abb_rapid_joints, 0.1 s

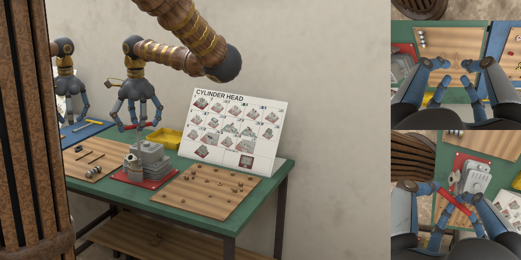R joints 1 50 -93 96 50 -91 107, 419 213 224, 0 0 -100, 98 -20 -1, 103, tips 0 -61 178, 14 0 178, 0 61 178, -13 0 178. L joints -49 -49 60 121 41 -90 -24, 313 530 190, 0 0 -100, -91 42 0, 42, tips 0 31 179, 31 0 179, 0 -30 179, -31 0 179. Torso joints 663. Base. Camera -438 -1083 807, 61 70 -36, 75 -66 0
T_ROB_R: MoveAbsJ [1.1,50.1,-92.8,95.8,50.1,-91.2,107.0], vmax, fine, tool0;
T_ROB_R: g_MoveTo 102.9;
T_ROB_R: Set_thumb [0.0,-61.1,177.9];
T_ROB_R: Set_index [14.3,-0.4,177.8];
T_ROB_R: Set_middle [-0.1,61.4,177.9];
T_ROB_R: Set_ring [-13.4,-0.2,177.9];
T_ROB_L: MoveAbsJ [-49.3,-48.9,59.7,120.7,40.5,-90.4,-23.6], vmax, fine, tool0;
T_ROB_L: g_MoveTo 41.9;
T_ROB_L: Set_thumb [0.0,31.2,179.2];
T_ROB_L: Set_index [31.0,-0.5,178.7];
T_ROB_L: Set_middle [0.5,-30.3,178.5];
T_ROB_L: Set_ring [-30.7,-0.3,178.6];
Set_torso [663.3];
Set_base [0.0,0.0,0.0];

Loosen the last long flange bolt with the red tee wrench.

T_ROB_R: MoveAbsJ [1.2,45.1,-88.0,96.0,45.4,-95.3,129.5], vmax, fine, tool0;
T_ROB_R: g_MoveTo 88.2;
T_ROB_R: Set_thumb [1.0,-32.1,168.9];
T_ROB_R: Set_index [-21.7,-0.5,149.8];
T_ROB_R: Set_middle [2.6,20.4,163.9];
T_ROB_R: Set_ring [17.7,-0.1,154.1];
T_ROB_L: MoveAbsJ [-49.3,-49.0,59.8,120.8,40.6,-90.5,-23.6], vmax, fine, tool0;
T_ROB_L: g_MoveTo 42.0;
T_ROB_L: Set_thumb [0.0,31.1,179.2];
T_ROB_L: Set_index [31.0,-1.2,178.8];
Set_torso [662.2];
Set_base [-0.2,0.0,0.0];
